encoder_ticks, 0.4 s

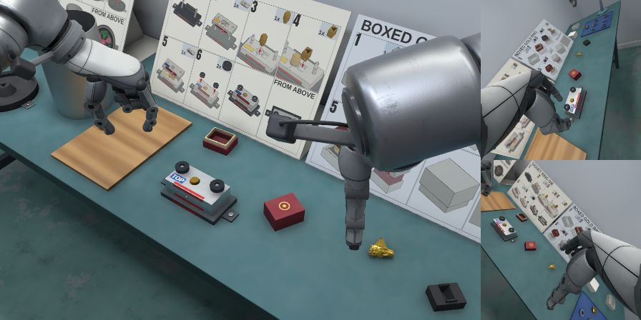R joints 7 100 44 110 -78 100 -151, 384 -411 282, 0 0 -100, 100 0 0, 104, tips 9 -10 133, 25 112 135, 7 113 135, -11 113 131. L joints 126 54 -96 121 108 -38 28, 519 -51 194, 0 0 -100, -43 90 0, 26, tips 14 -21 134, 16 -80 135, 7 -47 80, -11 -44 71. Torso joints 548. Base. Camera -11 -396 688, 70 21 -69, 28 -96 -1
2129,3181,2552,3305,1157,3189,329,104,9,-10,133,25,112,135,7,113,135,-11,113,131,3486,2660,961,3422,3279,1615,2369,26,14,-21,134,16,-80,135,7,-47,80,-11,-44,71,548,0,0,2048

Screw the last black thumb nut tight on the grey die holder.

done
